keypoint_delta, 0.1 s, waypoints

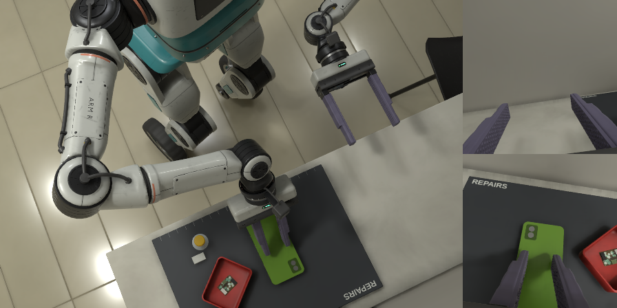R 94 1169 105, 23 83 -51, -91 0 -41, 36. L 301 1106 341, 41 1 -91, -91 0 -41, 94. Camera 1218, 0 97 25, 100 0 0

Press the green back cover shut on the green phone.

R500500499504501503496501500 L500501500500498500500498500
